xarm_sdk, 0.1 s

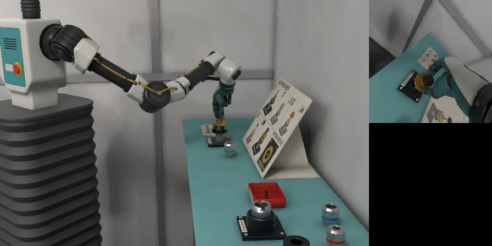R 546 -410 126, 0 0 -100, 64 77 0, 39, tips 15 19 124, 24 74 126, 7 74 125, -10 40 66, -21 39 60. Base. Camera -884 -1445 578, 73 63 -27, 65 -76 -2
arm.set_servo_cartesian([546.3, -410.1, 125.6, -180.0, 0.1, 140.0])
arm.set_gripper_position(349)
arm.move_thumb(14.9, 19.5, 124.5)
arm.move_index(23.6, 73.9, 125.8)
arm.move_middle(6.6, 74.0, 125.0)
arm.move_ring(-9.6, 40.3, 65.9)
arm.move_little(-21.0, 38.9, 59.8)
base.move(0.0, 0.0, 0.0)

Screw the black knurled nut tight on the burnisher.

arm.set_servo_cartesian([546.0, -409.9, 125.4, -179.9, 0.0, 139.8])
arm.set_gripper_position(284)
arm.move_thumb(14.9, 25.5, 124.4)
arm.move_index(23.6, 67.9, 124.8)
arm.move_middle(6.6, 68.0, 125.0)
arm.move_ring(-9.6, 40.4, 65.8)
arm.move_little(-20.8, 38.8, 59.8)
